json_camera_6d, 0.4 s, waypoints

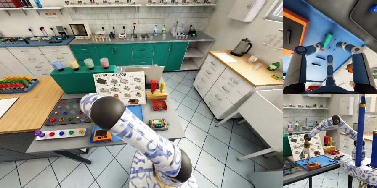R -310 195 730, -2 57 82, -10 -82 57, 39, tips 0 -27 147, 24 14 146, -24 14 146. Base. Camera 718, 0 -68 -73
{"arm": {"position": [-0.310, 0.195, 0.730], "rotation": [-0.995, 0.072, -0.071, -0.100, -0.816, 0.569], "gripper": 0.039, "thumb": [0.000, -0.027, 0.147], "index": [0.024, 0.014, 0.146], "middle": [-0.024, 0.014, 0.146]}, "base": [0.000, 0.000, 0.000]}

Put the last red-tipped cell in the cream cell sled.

{"arm": {"position": [-0.309, 0.214, 0.747], "rotation": [-0.994, 0.079, -0.077, -0.108, -0.815, 0.569], "gripper": 0.040, "thumb": [0.000, -0.028, 0.147], "index": [0.023, 0.014, 0.147], "middle": [-0.024, 0.014, 0.146]}, "base": [0.000, 0.000, 0.000]}
